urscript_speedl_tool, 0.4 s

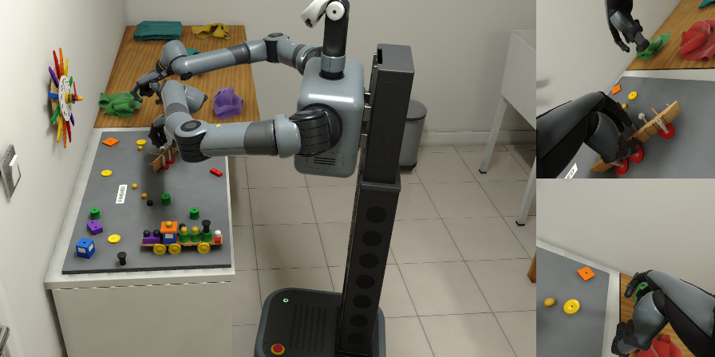R -391 938 1872, 1 100 1, -95 0 33, 28, tips 17 16 108, 27 77 109, 6 44 75, -13 40 67. L -305 994 1698, 0 100 4, 91 2 -40, 25, tips 17 -26 123, 25 -67 125, 6 -67 124, -14 -67 121. Base. Camera 1073, 1 55 83, 100 -3 0

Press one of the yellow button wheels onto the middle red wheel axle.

speedl(in_tool([0.150, 0.004, 0.048, 0.00, 0.01, 0.09]), a=5) # right
rq_move(182) # right
set_thumb([0.000, 0.000, 0.000]) # right
set_index([0.000, 0.000, 0.000]) # right
set_middle([0.000, 0.000, 0.000]) # right
set_ring([0.000, 0.000, 0.000]) # right
speedl(in_tool([-0.174, 0.036, -0.092, 0.00, -0.01, -0.16]), a=5) # left
rq_move(190) # left
set_thumb([0.000, 0.000, 0.000]) # left
set_index([0.000, 0.000, 0.000]) # left
set_middle([0.000, 0.000, 0.000]) # left
set_ring([0.000, 0.000, 0.000]) # left
set_base([0.000, 0.000, 0.000])
